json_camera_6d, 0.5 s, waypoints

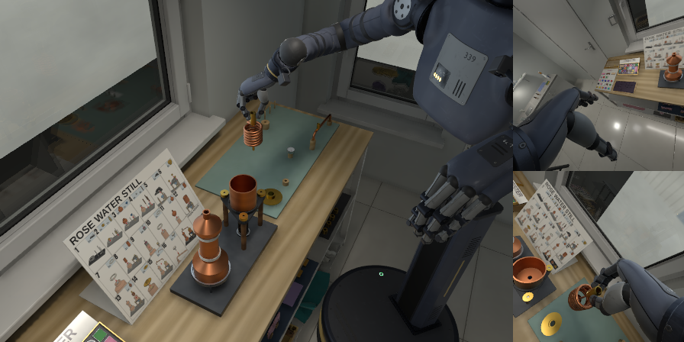R -11 -166 1252, -1 74 67, -100 -6 5, 11, tips 15 32 124, 24 58 126, 6 57 125, -10 42 56, -22 42 51. L 274 58 601, -1 75 67, 94 -21 26, 96, tips 15 12 123, 21 -106 124, 4 -106 125, -13 -107 122, -28 -104 102. Base. Camera 1077, 2 -75 -66
{"right": {"position": [-0.011, -0.166, 1.252], "rotation": [-0.081, 0.664, -0.743, -0.997, -0.064, 0.051], "gripper": 0.011, "thumb": [0.015, 0.032, 0.124], "index": [0.024, 0.058, 0.126], "middle": [0.006, 0.057, 0.125], "ring": [-0.010, 0.042, 0.056], "little": [-0.022, 0.042, 0.051]}, "left": {"position": [0.274, 0.058, 0.601], "rotation": [-0.334, -0.631, 0.700, 0.942, -0.213, 0.258], "gripper": 0.096, "thumb": [0.015, 0.012, 0.123], "index": [0.021, -0.106, 0.124], "middle": [0.004, -0.106, 0.125], "ring": [-0.013, -0.107, 0.122], "little": [-0.028, -0.104, 0.102]}, "base": [0.000, 0.000, 0.000]}

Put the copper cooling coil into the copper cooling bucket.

{"right": {"position": [-0.031, -0.108, 1.143], "rotation": [0.156, 0.655, -0.740, -0.988, 0.095, -0.124], "gripper": 0.000, "thumb": [0.015, 0.043, 0.120], "index": [0.022, 0.050, 0.123], "middle": [0.006, 0.053, 0.123], "ring": [-0.011, 0.042, 0.056], "little": [-0.022, 0.042, 0.051]}, "left": {"position": [0.274, 0.059, 0.601], "rotation": [-0.334, -0.632, 0.699, 0.943, -0.213, 0.257], "gripper": 0.096, "thumb": [0.015, 0.012, 0.123], "index": [0.021, -0.106, 0.124], "middle": [0.004, -0.106, 0.125], "ring": [-0.013, -0.107, 0.122], "little": [-0.028, -0.104, 0.102]}, "base": [0.000, 0.000, 0.001]}
